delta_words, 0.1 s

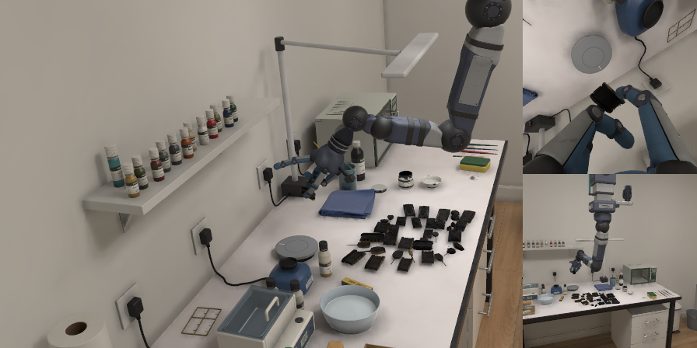R 42 764 1623, -58 81 7, -81 -59 9, 70, tips 0 28 101, 23 1 151, 0 114 129, -23 0 151. Base. Camera 1731, -5 40 92, 99 13 0

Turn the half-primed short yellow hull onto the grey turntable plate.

R down 2 close 1t500500500i495500499m500501499r505500498
